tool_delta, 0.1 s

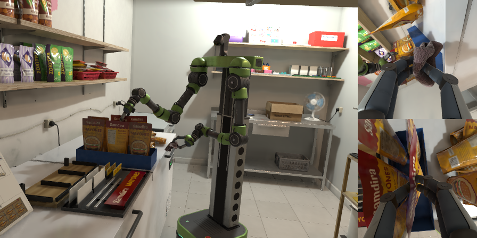R -370 372 1881, -42 91 7, 15 0 99, 0, tips 0 -9 147, 12 3 145, -12 4 147. L -3 525 2010, -95 14 -27, 25 86 -45, 0, tips 0 12 145, 12 -6 147, -12 -5 147. Base. Camera 1477, 1 17 99, 100 -6 0

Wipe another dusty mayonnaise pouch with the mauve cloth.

R493500510501500500500t500522489i500490495m500485493 L500500499500500500499t500478489i500520490m500518491 B500500500
